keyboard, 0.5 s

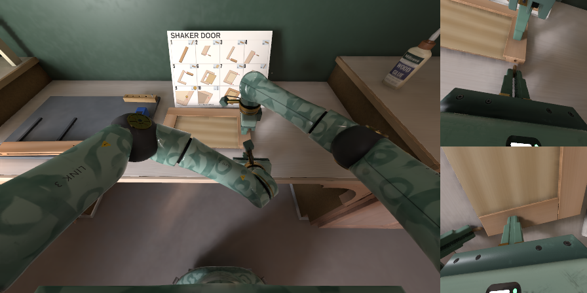R 94 477 439, 0 100 9, 3 -9 100, 0. L 96 493 332, 2 57 82, 100 1 -3, 6. Base. Head 0 53. Camera 1270, 0 80 61, 100 0 0

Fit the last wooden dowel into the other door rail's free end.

R> f2 L> r2 w16 x6
